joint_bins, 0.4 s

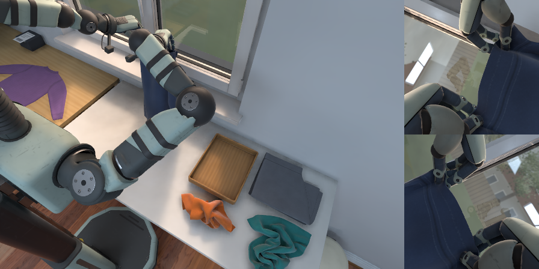R joints 125 33 88 107 63 25 -47, 576 -66 530, 53 -1 -85, 77 43 47, 0, tips 15 42 100, 19 49 106, 7 47 105, -11 42 102. L joints 169 -8 10 111 -8 10 -14, 575 58 532, 53 0 -85, -75 47 -47, 0, tips 16 -45 100, 19 -50 107, 3 -39 102, -11 -39 102. Torso joints 843. Base. Camera -33 -523 1028, 55 25 -80, 49 -87 7

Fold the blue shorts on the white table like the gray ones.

128 128 128 128 128 128 128 0 128 128 128 128 128 128 128 128 128 128 128 128 128 128 128 128 128 128 128 1 128 128 128 128 128 128 128 128 128 128 128 128 128 128 128 128
